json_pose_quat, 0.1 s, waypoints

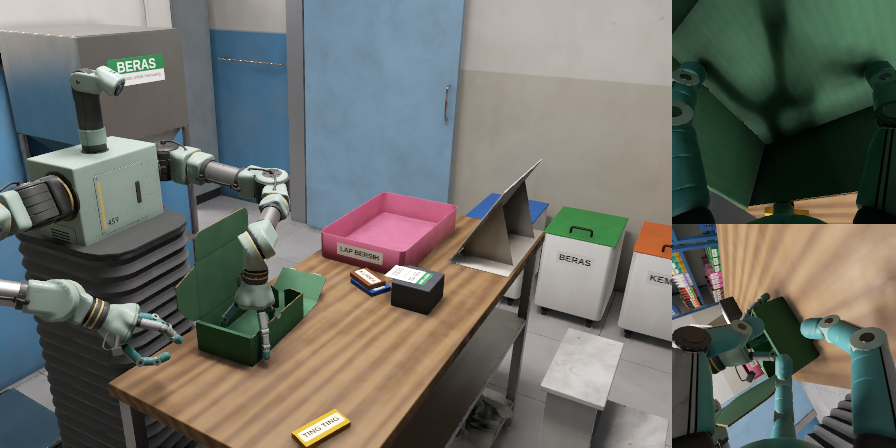R 470 -247 964, 57 59 -58, -76 11 -64, 39, tips 0 -29 144, 23 13 144, -23 13 144. L 526 -40 875, -1 -13 -99, 3 99 -13, 142, tips 0 84 146, 71 -41 147, -71 -41 147. Base. Camera 1269 -999 1664, -44 81 -38, 88 48 1
{"right": {"position": [0.470, -0.247, 0.964], "rotation": [0.460, -0.666, 0.588, -0.020], "gripper": 0.039, "thumb": [0.000, -0.029, 0.144], "index": [0.023, 0.013, 0.144], "middle": [-0.023, 0.013, 0.144]}, "left": {"position": [0.526, -0.040, 0.875], "rotation": [0.004, -0.017, -0.998, 0.066], "gripper": 0.142, "thumb": [0.000, 0.084, 0.146], "index": [0.071, -0.041, 0.147], "middle": [-0.071, -0.041, 0.147]}, "base": [0.000, 0.000, 0.000]}

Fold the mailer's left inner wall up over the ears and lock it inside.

{"right": {"position": [0.503, -0.224, 0.983], "rotation": [0.382, -0.714, 0.586, -0.023], "gripper": 0.060, "thumb": [0.000, -0.038, 0.147], "index": [0.033, 0.019, 0.147], "middle": [-0.032, 0.019, 0.146]}, "left": {"position": [0.529, -0.042, 0.871], "rotation": [0.004, -0.031, -0.997, 0.075], "gripper": 0.133, "thumb": [0.000, 0.075, 0.149], "middle": [-0.068, -0.041, 0.148]}}
